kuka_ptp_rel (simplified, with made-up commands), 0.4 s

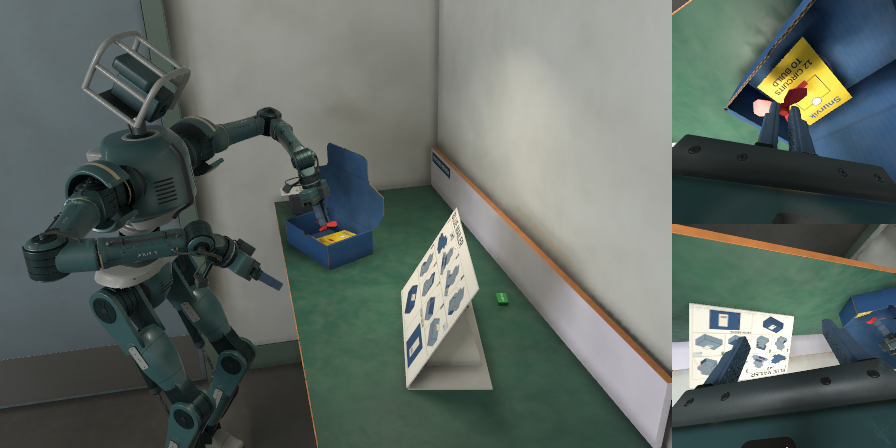R joints 92 70 -94 110 106 -46 -25, 496 -212 227, 38 59 -71, -85 53 -1, 93. L joints 87 77 -99 123 71 -69 45, 414 322 124, 28 -2 -96, 7 100 0, 13. Torso joints 409. Base. Camera 1160 -1322 944, -36 83 -42, 93 37 -6

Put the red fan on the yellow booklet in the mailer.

R: PTP_REL {A1 0.03, A2 0.05, A3 0.00, A4 0.08, A5 -0.02, A6 0.00, A7 0.04}
L: PTP_REL {A1 -2.24, A2 -0.76, A3 -6.89, A4 -6.02, A5 -4.75, A6 10.05, A7 -2.01}
L: GRIP(8.9)
